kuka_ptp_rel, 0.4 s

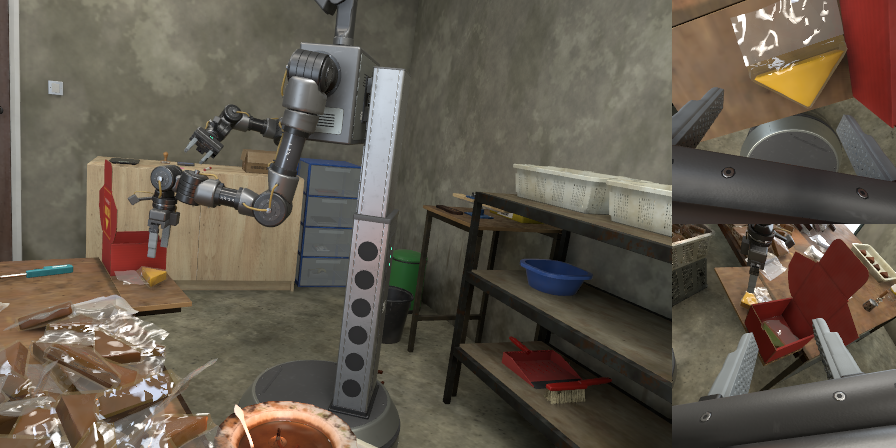R joints 53 30 -50 85 -63 16 1, 556 -57 355, -2 90 -43, 77 29 57, 54. L joints 6 0 9 99 -5 -99 12, 463 308 109, 9 2 -100, 26 -97 1, 110. Torso joints 807. Base. Camera -340 1632 522, 21 -96 -19, -97 -23 10

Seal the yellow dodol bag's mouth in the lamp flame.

R: PTP_REL {A1 -0.10, A2 0.12, A3 0.09, A4 0.31, A5 0.03, A6 -0.07, A7 0.11}
L: PTP_REL {A1 1.60, A2 0.75, A3 -0.59, A4 -12.73, A5 0.45, A6 6.87, A7 0.19}
